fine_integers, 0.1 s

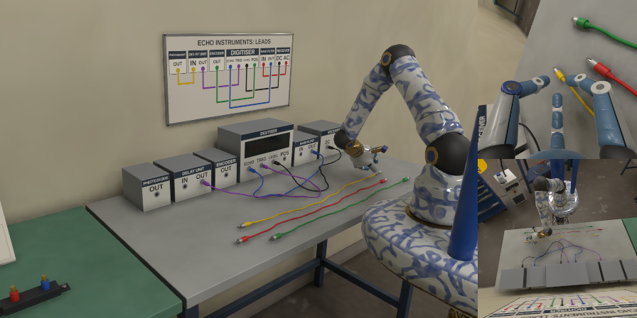R 461 -337 905, -1 -82 -58, 0 58 -82, 29, tips 0 -22 146, 20 12 146, -20 11 146. Base. Camera -330 1025 1435, 72 -61 -33, -64 -77 2
46062,-33716,90549,-76,-27802,14370,2934,0,-2245,14627,1987,1150,14625,-1960,1125,14635,0,0,0

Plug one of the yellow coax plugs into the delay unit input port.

46079,-33857,90525,-60,-27809,14370,2926,0,-2265,14633,1995,1146,14620,-1895,1120,14571,-6,0,-2
